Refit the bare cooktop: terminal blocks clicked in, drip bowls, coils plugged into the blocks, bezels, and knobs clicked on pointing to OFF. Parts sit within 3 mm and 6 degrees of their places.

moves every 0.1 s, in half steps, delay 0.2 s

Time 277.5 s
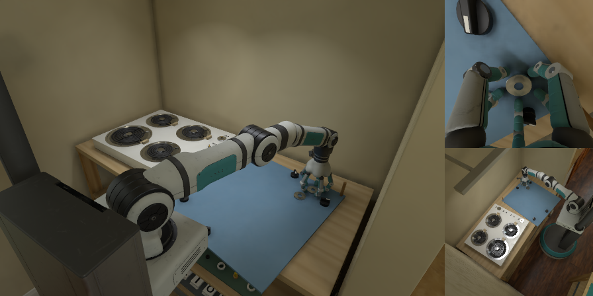C531 R606684477500600500561500421059t500463647i536488646m522531646r478530646l464488646e529595415

Rt500505500i496501500m497497500r502497500l504501500
Rt500505500i496501500m497497500r502497500l504501500
Rt500505500i496501500m497497500r502497500l504501500
Rt500505500i496501500m498496500r502497500l504501500
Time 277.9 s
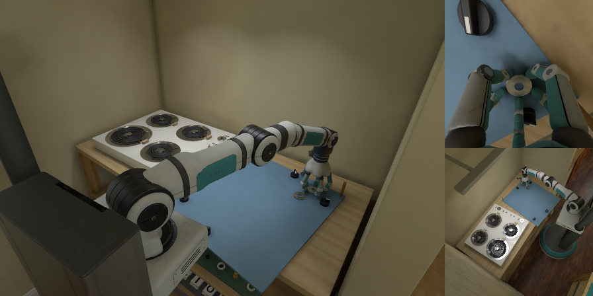C531 R606684478500600500561500421049t500469647i531490646m519527646r481527646l469490646e529595415

R499500496t500501500i496502500m498496500r500501500l504502500
R499500496t500500499i501500500m501500500l502501500
Rt500507497i493503497m495493497r505493497l507503497
Rl507502497
hold
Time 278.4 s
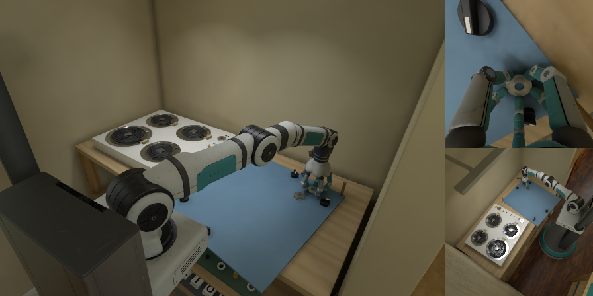C531 R606684477500600500561500421046t500471647i529490647m518525647r481526647l472491647e529595415

Rm495493497
Rt500503499i496501498r503495498l505502498
Rt500503499i494502498m496495497r504495498l506503497
Ri493502497m496494497r504493497l507503497
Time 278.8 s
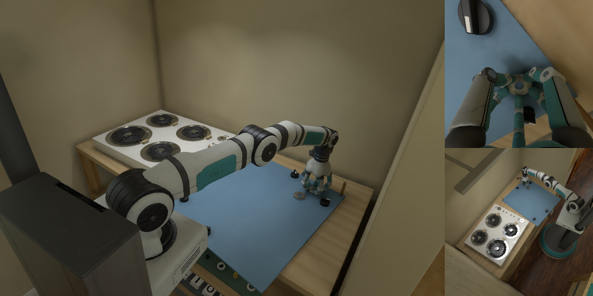C531 R606683477500600500561500421035t500477645i525492645m516522645r484522645l475491645e529595415

Rt500504498i492503496m495493496r505492496l509503496
Rt500505498i491503496m494492496r506491496l510504496
Rt500506497i490504495m493491495r507490495l511504495
Rt500507497i488504495m493490495l512504495
Rt500508497i487504494m492489494r508488494l513505494
R497496497t500508496i486505493m491488493r509487493l514505493
R496480499t500509495i485505492m490487492l516506492
R484462506t500510495i484506492m490486492r510486492
R459448519t500511494i483506491m489485491r511485491l518506490
R432446534t500512494i481506490m489483490r511484490l519507490
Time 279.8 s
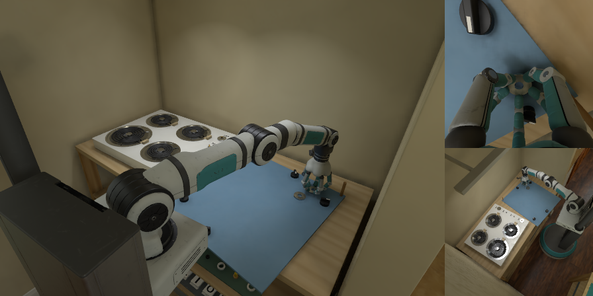C531 R606682477500600500561500421035t500477645i525492645m516522645r484522645l475491645e529594415

R406456550
R391468560
R386476563
R387480561
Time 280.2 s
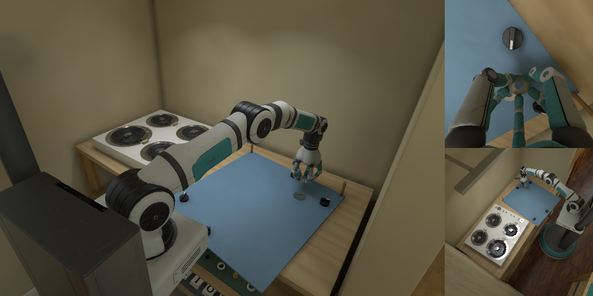C531 R593672485500600500561500421035t500477645i525492645m515522645r484522645l475491646e522576418

R387480561
R388480563
R388480563
R387482561
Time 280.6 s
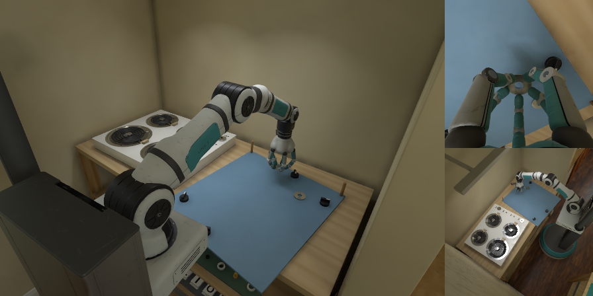C531 R568668499500600500561500421035t500477645i525492645m515522645r484522645l475491646e510565424

R389480562
R389482562
R389482562
R389482562
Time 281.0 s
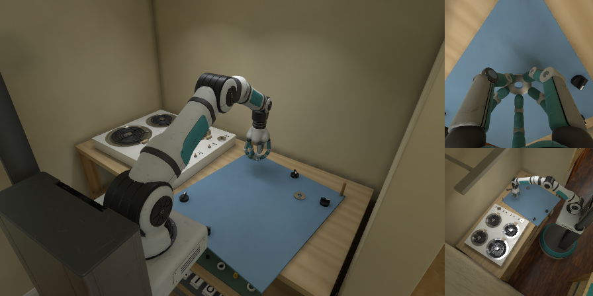C531 R543664514500600500561500421035t500477645i525492645m515522645r484522645l475491646e498562430

R389480562
R389480560
R392480558
R399482554
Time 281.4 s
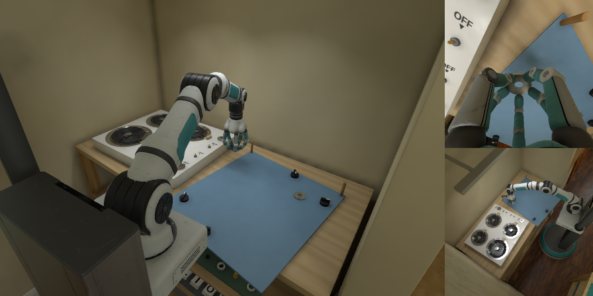C531 R518660528500600500561500421035t500477645i525492645m515522645r484522645l475491646e487564437

R416484546
R436488534
R458492521
R476494510
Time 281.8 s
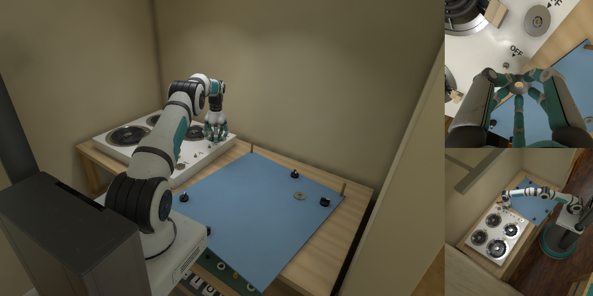C531 R496657541500600500561500421035t500477645i525492645m515522645r484522645l475491646e477572442

R491496502
hold
hold
hold
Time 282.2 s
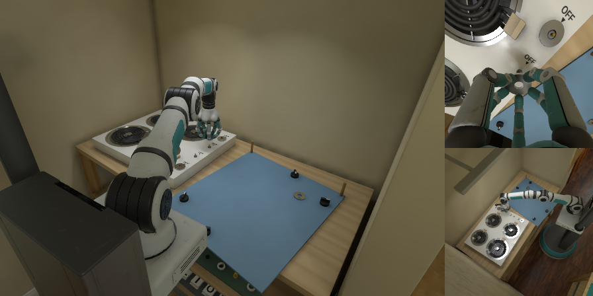C531 R490656544500600500561500421035t500477645i525492645m515522645r484522645l475491646e474576444

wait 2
R504498495
hold
R502496494
hold
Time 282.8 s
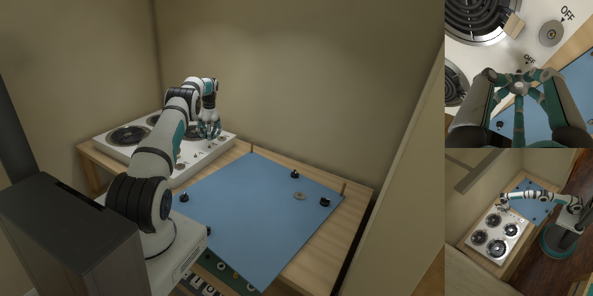C531 R490656544500600500561500421035t500477645i525492645m515522645r484522645l475491646e474576444

hold
hold
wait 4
R501512496
R501530496500502500500
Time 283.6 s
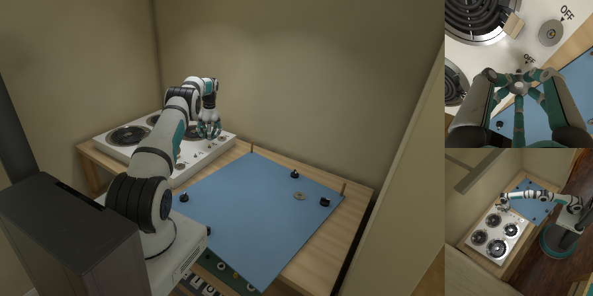C531 R490656544500600500561500421035t500477645i525492645m515522645r484522645l475491646e474576444

R501540498499502502500
R501542498
R501538496499500502500
R501528496
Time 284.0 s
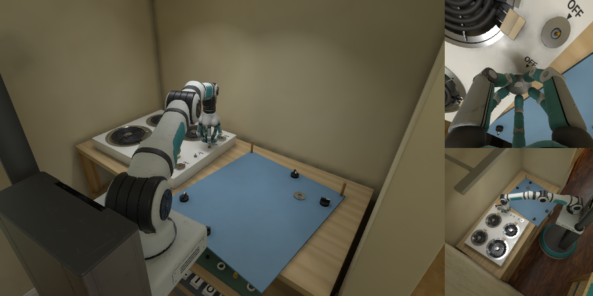C531 R490663544499600500560500420035t500477645i525492645m515522645r484522645l475491646e474579445

R501518496
R499512496
R501504496
hold
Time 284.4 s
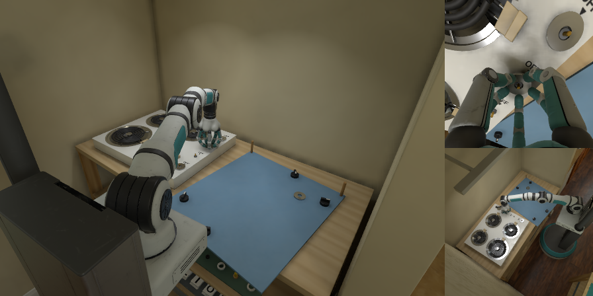C531 R491669544498600499560500420035t500477645i525492645m515522645r484522645l475491646e475584446

R501498496
hold
Rl519507490
Rt500506496i488504494m493489494r508489494l513505493
Rt500495500i500500499m501499499r500499499l501501499
Rt500488501i508498501m506506501r495506501l492498501
Rt500487502i510498501m507508501r494508501l490498501
Ri509498502
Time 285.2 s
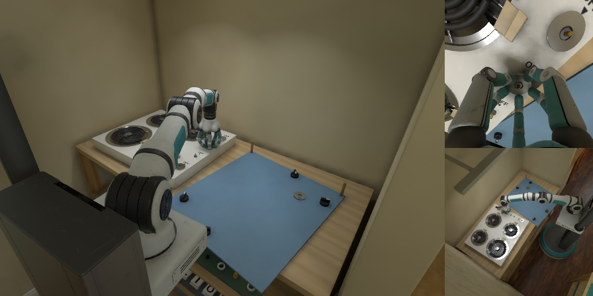C531 R491669544499600499560500420036t500475644i525491645m515522645r484522645l475491645e475584446

Rt500497501i504499501l496499501
hold
hold
hold
R499482496t500497500i503499500m501502501r499502501l498499500
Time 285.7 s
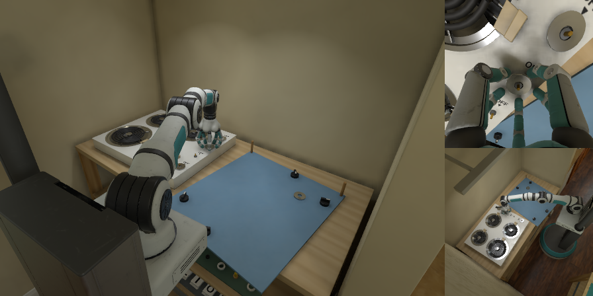C531 R491670544499600499560500420057t500464647i534489647m521530646r478529646l465489647e475584446

R504466493
R521458479r499502500
R542464462m501501500
R568474445
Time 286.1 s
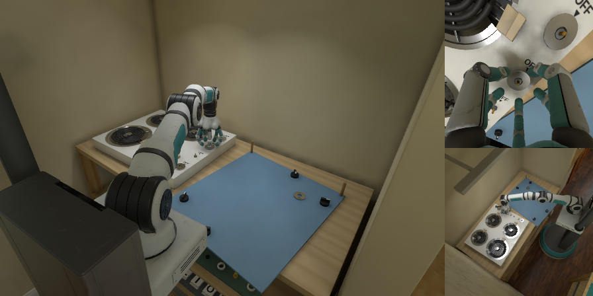C531 R491665544499600499560500420060t500462647i536488647m522531647r478531647l464488647e475582446

R587490429
R596502421
R596508421501500498500
R597510422
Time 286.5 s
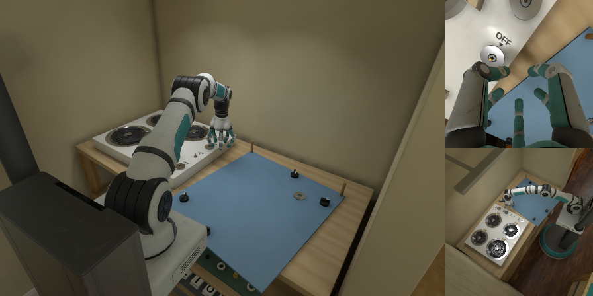C531 R507661531498600500560501420062t500461647i537488647m523532647r477532646l464488647e481566439

R597512422
R597512422
R597510422
R597510422
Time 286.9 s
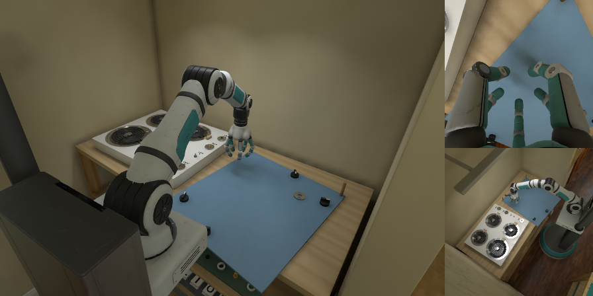C531 R528664515499600500560501420062t500461647i537488647m523532647r477532646l464488647e490557432

R596512421
R596512421
R597512422
R597512422501500498500
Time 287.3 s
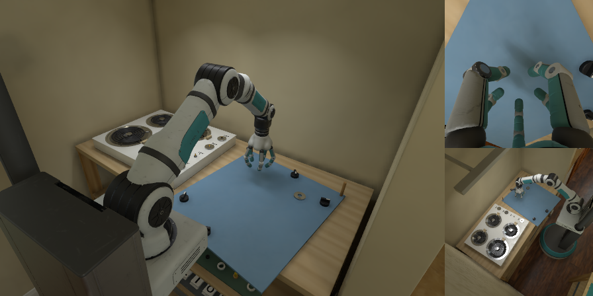C531 R550667498499600500560501420062t500461647i537488647m523532647r477532646l464488647e500554424

R597512422
R595510423
R589510428
R576510439
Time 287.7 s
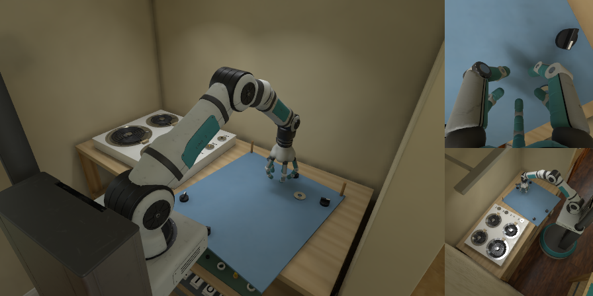C531 R571670481500600500560500420062t500461647i537488647m523532647r477532646l464488647e511555417

R561508449
R542504464
R525500478
R509498490
